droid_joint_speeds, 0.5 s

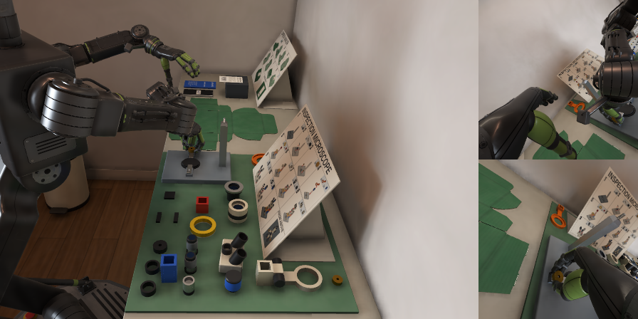R joints 68 -3 -91 62 41 -103 128, 529 -3 56, 0 0 -100, 49 -87 0, 14, tips 11 38 123, 25 63 125, 7 71 125, -10 41 58, -22 41 53. L joints 62 35 -46 67 114 -65 -62, 602 128 255, 13 -49 -86, -23 83 -50, 96, tips 15 12 123, 21 -106 124, 4 -106 125, -13 -107 122, -28 -104 102. Torso joints 434. Base. Camera -245 -915 778, 63 55 -54, 69 -73 6

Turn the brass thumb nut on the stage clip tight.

[-0.02, -0.07, 0.06, -0.15, 0.01, -0.07, 0.12, 1.00, 0.008, 0.000, -0.002, -0.001, 0.002, 0.002, -0.002, -0.003, -0.001, -0.002, 0.002, -0.002, 0.000, 0.001, -0.002, 0.00, 0.00, 0.00, 0.00, 0.00, 0.00, 0.00, 0.00, 0.000, 0.000, 0.000, 0.000, 0.000, 0.000, 0.000, 0.000, 0.000, 0.000, 0.000, 0.000, 0.000, 0.000, 0.000, 0.000, 0.000, 0.000, 0.000]
